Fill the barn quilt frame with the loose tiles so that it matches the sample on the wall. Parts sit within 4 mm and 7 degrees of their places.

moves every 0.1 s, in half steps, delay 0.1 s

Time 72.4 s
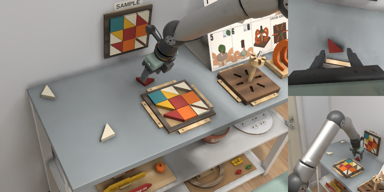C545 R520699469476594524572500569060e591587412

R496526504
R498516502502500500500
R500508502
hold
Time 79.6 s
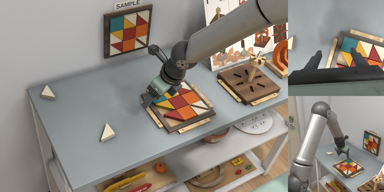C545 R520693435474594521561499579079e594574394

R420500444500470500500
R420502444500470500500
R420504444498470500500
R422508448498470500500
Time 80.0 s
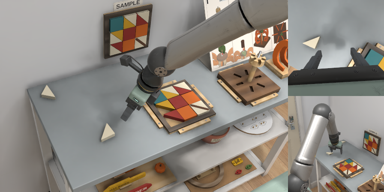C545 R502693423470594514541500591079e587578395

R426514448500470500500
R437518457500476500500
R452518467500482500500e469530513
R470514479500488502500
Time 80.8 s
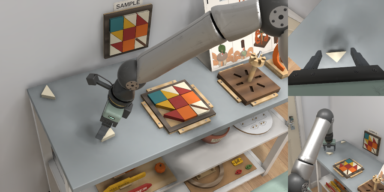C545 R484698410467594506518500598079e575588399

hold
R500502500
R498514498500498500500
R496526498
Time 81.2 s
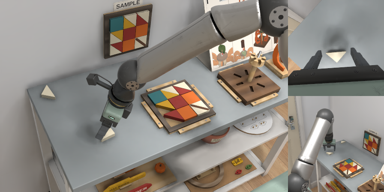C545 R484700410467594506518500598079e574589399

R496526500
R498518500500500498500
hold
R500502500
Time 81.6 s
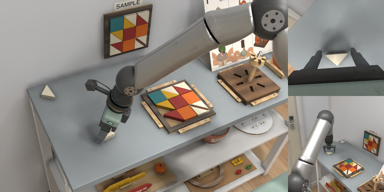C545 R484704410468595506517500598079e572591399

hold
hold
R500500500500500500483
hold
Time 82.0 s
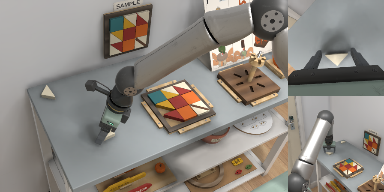C545 R484704410468595506518500598079e572591399

hold
R500500500500500500494
hold
hold
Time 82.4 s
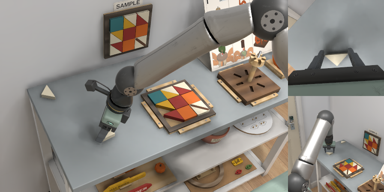C545 R484704410468595506517500598066e572591399

R500498500
R500484500
R500470500
R504462504500504500500
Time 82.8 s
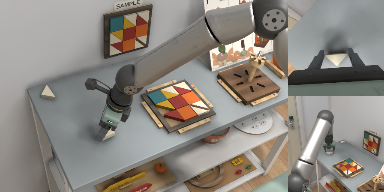C545 R484701410468595506518500598066e573590399

R511462507500512500500
R528472515500526500500
R543488524500542500500
R556498532500556500500
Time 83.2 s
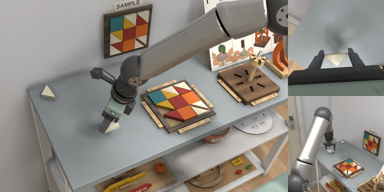C545 R488695412469594510532500595066e577585396

R564500537500562500500
R569500539500566500500
R569500539500566498500
R567500539500566498500
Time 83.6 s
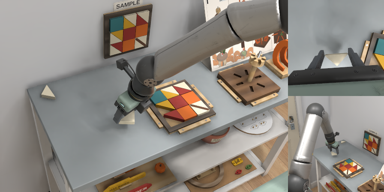C545 R502695421477594523572501569066e579579386

R569500539500568498500
R569500539500568500500
R567502539500566500500
R567506539500564498500
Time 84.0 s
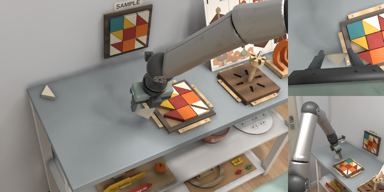C545 R519695431493595531598501519066e579577379

R564508535500562498500
R554508530502552500500
R541508524502540500500
R526506515500526498500
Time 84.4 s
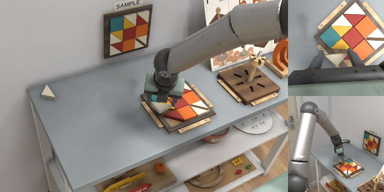C545 R531697437506595532598500479066e577578378

R513504507500512498500
R504504502500504500500
R500502500
hold
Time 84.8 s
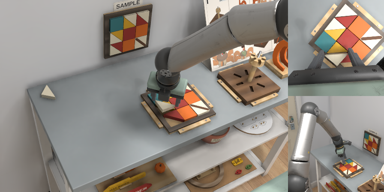C545 R532697438509595531596500473066e577578379

hold
hold
R500504500
R500508500
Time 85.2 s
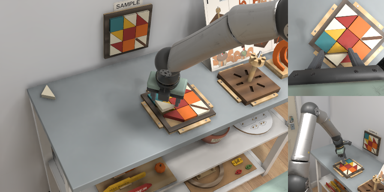C545 R532697438509595531596500473066e577578379

R500512500e499504508
R500510500
R504508500
R506506499
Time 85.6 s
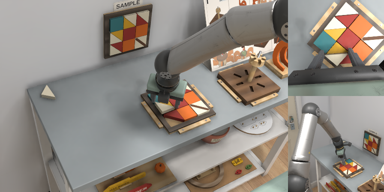C545 R532700438509595531596500473066e576579380

R506506501
R504506502
R502504500
R498502500
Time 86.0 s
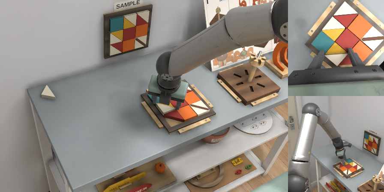C545 R533701438509595531596500473066e576579380

hold
hold
R498500500500498500510
R498500500500498500506
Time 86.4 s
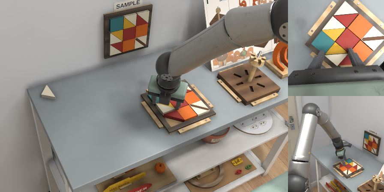C545 R533701438509595531596500474066e576580380

R500500500
hold
hold
hold
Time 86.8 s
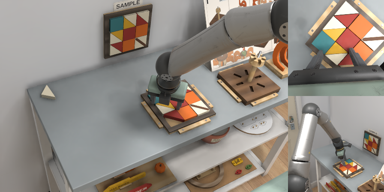C545 R533701438508595531597500474072e576580380

R500488500
R498474500
R494466501500504504500
R484466502501506508488
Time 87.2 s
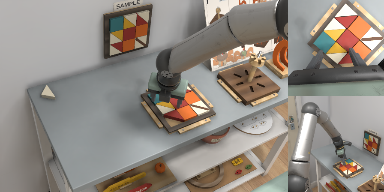C545 R533697438508595531597500474072e577578380

R458476505502514520500
R430490508501524532500
R411498512500532540500
R399500513497536545500
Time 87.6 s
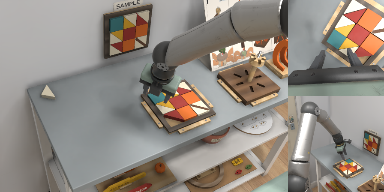C545 R521693440495595532590518461060e578577379

R395500513493536547500
R393500516489536545500
R393500514485536544500
R393500514482536542500
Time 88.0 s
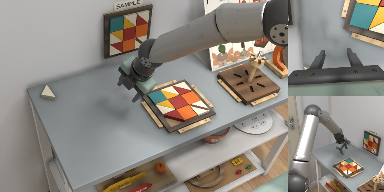C545 R498693443473591530566541436060e573582382

R391500514480536540500
R393500514476536539500
R393500514474534535500
R393500514471534533500
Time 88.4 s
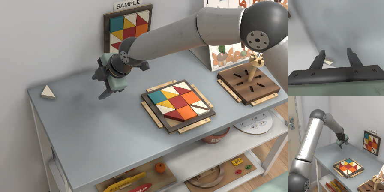C545 R475693445455585525532542415060e566591389

R393502512467532532500
R395504515467532528500
R395508513464532524500
R397514511466530520500
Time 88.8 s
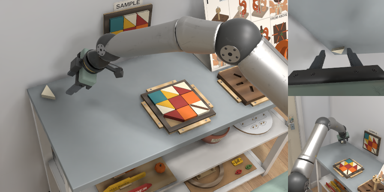C545 R451693448443580518502523403060e557606396

R415516511469524515500
R434518507475518513500
R460514506485512508500
R480510502
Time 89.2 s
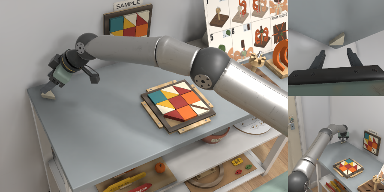C545 R435697450437577511484502401060e548628399

R492504501498502502500
hold
hold
hold
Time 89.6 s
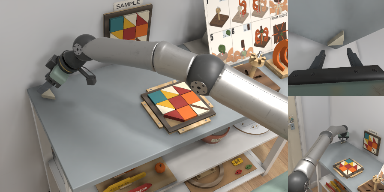C545 R433698450437577511482500402060e547634400

R494512501
R488526503
R488528503
R494518503
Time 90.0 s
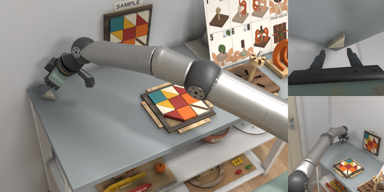C545 R431701451437577511483500402060e546638400

R498508500
hold
hold
R500500498500498500483
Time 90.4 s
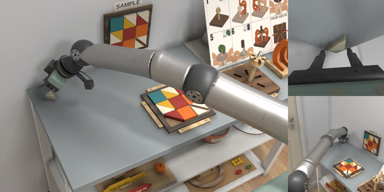C545 R431703451437577511482500402060e546642401

hold
hold
hold
R500498500
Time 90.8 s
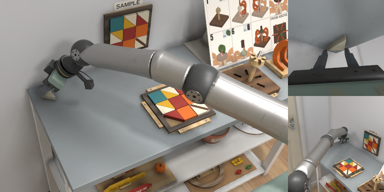C545 R431703450437577511483500401047e546642401

R500486502500502500494
R500474500
R506466497500498500500
R516464496500496500500
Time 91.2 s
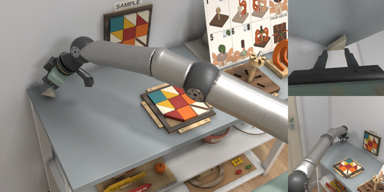C545 R431699450437577511483500401047e546640401

R539474492500492500500
R563488483500488500500e544390515
R582496475500484500500
R593500472500482500500
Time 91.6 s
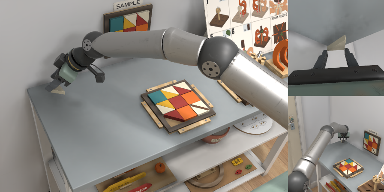C545 R441694448435576507490500401047e552622402

R597502469500480498500
R597502471498480498500
R597502471498480498500
R597502471498480498500
